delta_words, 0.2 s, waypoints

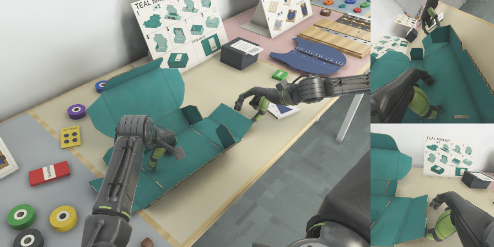R 202 641 807, -53 84 -12, -42 -14 89, 56, tips 14 11 124, 23 82 125, 6 83 125, -10 40 66, -22 39 60. L -56 652 614, -11 99 7, -49 1 -87, 58, tips 12 -9 124, 22 -82 124, 6 -82 125, -9 -41 64, -22 -40 58. Base. Camera 669, 1 65 76, 100 -2 0

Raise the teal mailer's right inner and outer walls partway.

R left 11 up 4 near 8 tipnear 1 ccw 1 open 1t501499499i500500500m500501500r500500500l500500500 L down 20 near 5 tipnear 1 close 3t502497500i502500501m500500500r500500499l500500500 B500500500
